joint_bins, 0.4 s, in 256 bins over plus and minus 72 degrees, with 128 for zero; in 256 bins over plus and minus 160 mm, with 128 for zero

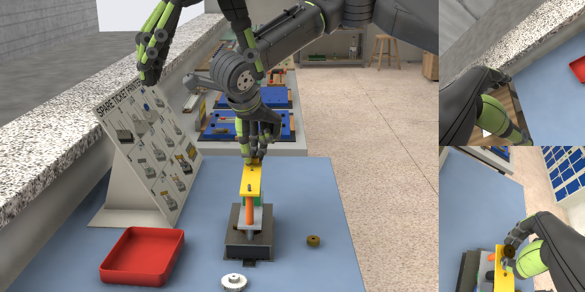R joints 116 34 -135 82 100 -99 153, 495 -346 152, -1 0 -100, -44 -90 0, 18, tips 16 29 124, 23 62 125, 6 61 125, -10 40 64, -21 39 57. L joints 111 20 -73 80 -107 98 -124, 551 67 409, 0 0 -100, -100 0 0, 96, tips 15 12 123, 21 -106 124, 4 -106 125, -13 -107 122, -28 -104 102. Torso joints 417. Base. Camera 503 619 513, 6 -94 -33, -100 -5 -3

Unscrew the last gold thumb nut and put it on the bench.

127 158 145 168 75 145 70 7 128 132 126 128 126 127 128 125 127 128 128 125 128 129 126 128 128 128 128 128 128 128 255 128 128 128 128 128 128 128 128 128 128 128 128 128 128 128 128 128 128 128
